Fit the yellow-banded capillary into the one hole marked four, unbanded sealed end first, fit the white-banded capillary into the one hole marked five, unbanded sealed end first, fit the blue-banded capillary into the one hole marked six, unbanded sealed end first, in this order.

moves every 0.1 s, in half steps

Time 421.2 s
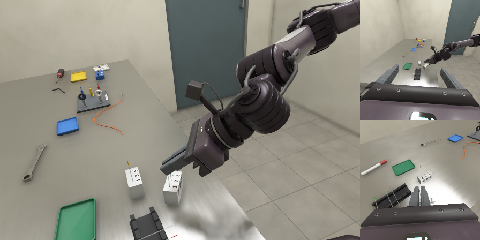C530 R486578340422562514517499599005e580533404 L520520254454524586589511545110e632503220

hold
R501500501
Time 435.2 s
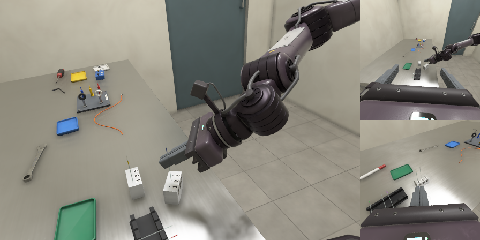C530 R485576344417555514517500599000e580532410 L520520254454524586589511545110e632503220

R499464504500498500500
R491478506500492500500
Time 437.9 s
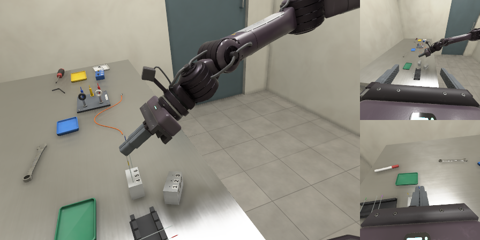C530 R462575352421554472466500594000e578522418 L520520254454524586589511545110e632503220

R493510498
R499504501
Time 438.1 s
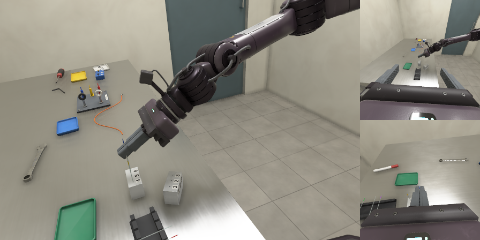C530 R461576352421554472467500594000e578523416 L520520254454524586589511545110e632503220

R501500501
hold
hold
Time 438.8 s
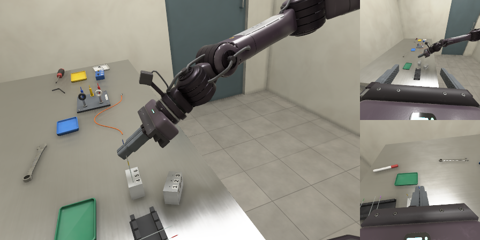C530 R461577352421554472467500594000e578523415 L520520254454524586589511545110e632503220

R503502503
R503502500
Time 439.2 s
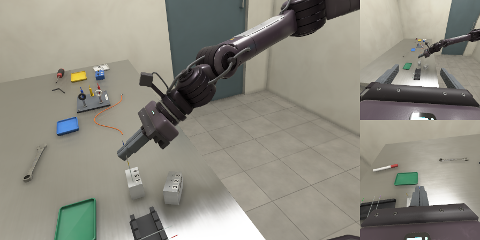C530 R461577352421554472467500594000e578523415 L520520254454524586589511545110e632503220

hold
hold
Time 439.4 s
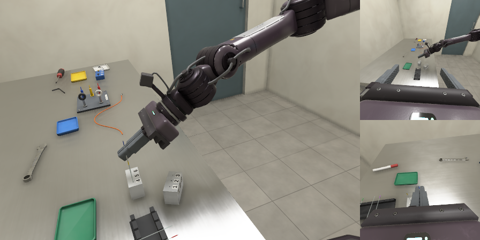C530 R461578352421554472467500594000e578523415 L520520254454524586589511545110e632503220

hold
R501502501
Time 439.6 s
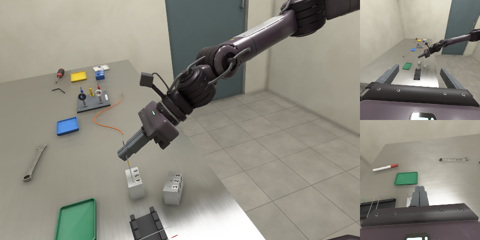C530 R461578352421554472467500594000e578523415 L520520254454524586589511545110e632503220

R501508501
R504516501
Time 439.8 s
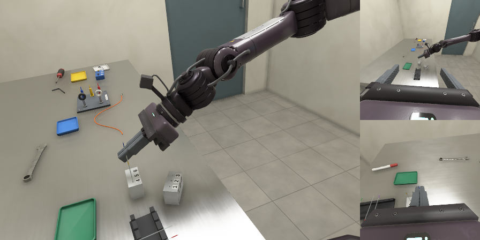C530 R461579352421554472467500594000e578524414 L520519254454524586589511545110e632503220

R504520501
R503520500
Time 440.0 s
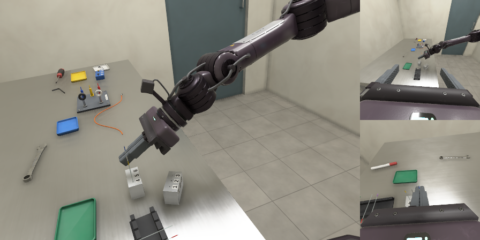C530 R461582352421554472467500594000e578525414 L520520254454524586589511545110e632503220

R503518500
R504514501
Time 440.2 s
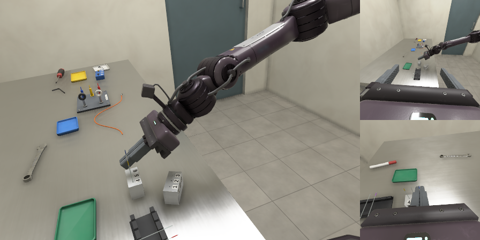C530 R461584352421554472467500594000e578526413 L520520254454524586589511545110e632503220

R504506501
hold
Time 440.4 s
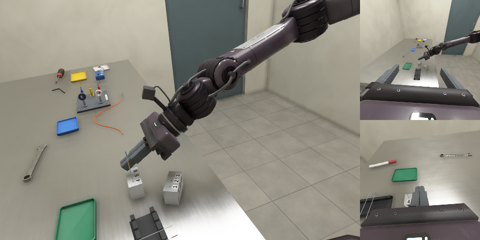C530 R461585352421554472467500594000e578526412 L520520254454524586589511545110e632503220

hold
R503498503500500500507
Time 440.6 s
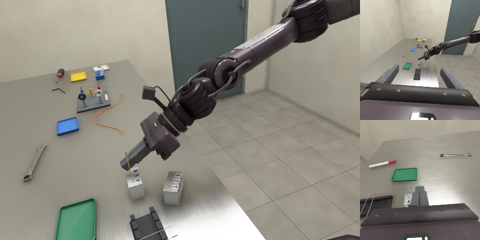C530 R461585352421554472467500594000e578526412 L520520254454524586589511545110e632503220

hold
hold
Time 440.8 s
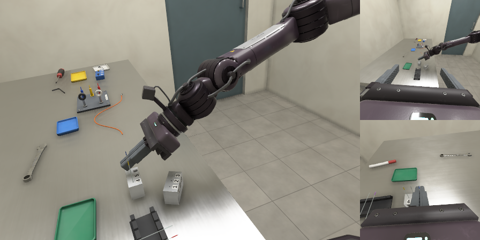C530 R461585352421554472467500594004e578526412 L520520254454524586589511545110e632503220

hold
R503498500
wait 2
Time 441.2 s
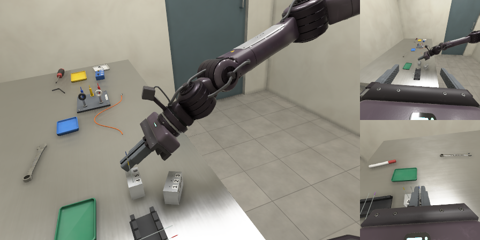C530 R461585352421554472467500594004e578526412 L520520254454524586589511545110e632503220

hold
hold
R508488503
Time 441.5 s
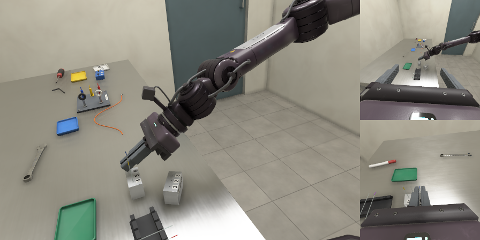C530 R462585352421554472467500594004e578526412 L520520254454524586589511545110e632503220

R514476506
R521458510
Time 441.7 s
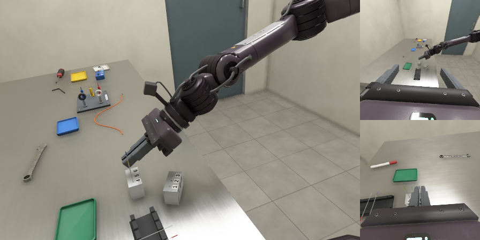C530 R463581352421554472467500594004e579526415 L520520254454524586589511545110e632503220

R530444510
R534438512
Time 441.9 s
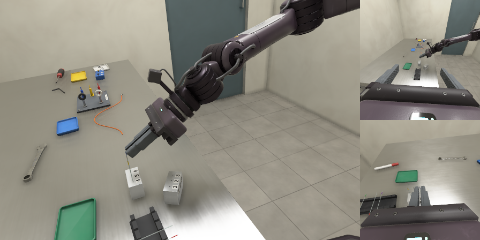C530 R466575354421554472467500594004e580523420 L520519254454524586589511544110e632503220

R534436512500500500540
R532438510500500500540
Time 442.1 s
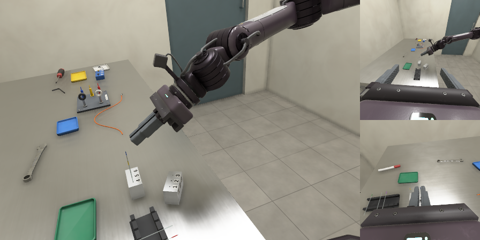C530 R470568355421554472467500594004e581521426 L520519254454524586589511545110e632503220

R530438510500500500540
R530444510500500500540
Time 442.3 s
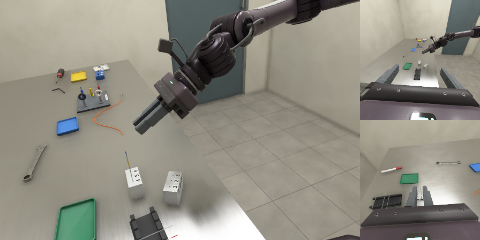C530 R473561356421554472467500594021e582518430 L520519254454524586589511545110e632503220

R524450510500500500540
R518468507500500500540
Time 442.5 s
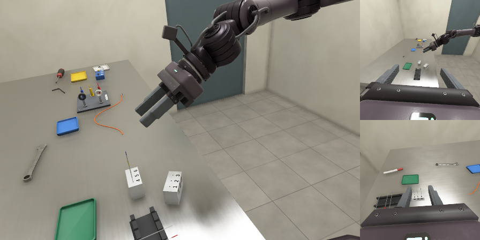C530 R475557357421554472467500594045e583516433 L520519254454524586589511545110e632503220

R510480504500500500540
R507490502500500500540
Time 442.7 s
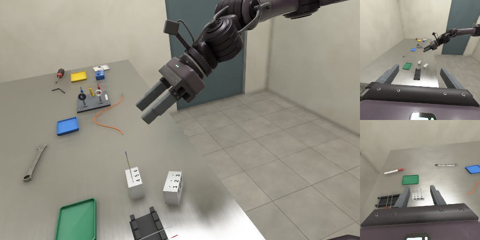C530 R476555357421554472467500594060e583516434 L520519254454524586589511545110e632503220

R504496501500500500540
R503498500500500500540
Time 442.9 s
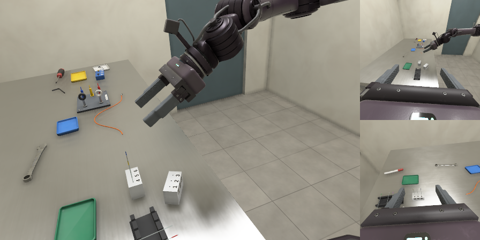C530 R476555357421554472467500594088e583515434 L520520254454524586589511545110e632503220

R503498500500500500529
hold
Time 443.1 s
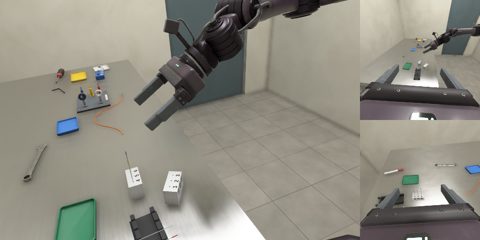C530 R476555357421554472467500594110e583515434 L520520254454524586589511545110e632503220

hold
hold
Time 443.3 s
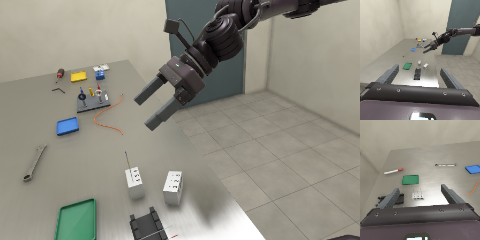C530 R476555357421554472467500594110e583515434 L520520254454524586589511545110e632503220

hold
hold
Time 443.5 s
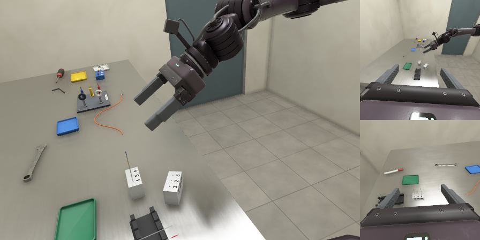C530 R476555357421554472467500594110e583515434 L520520254454524586589511545110e632503220

hold
hold
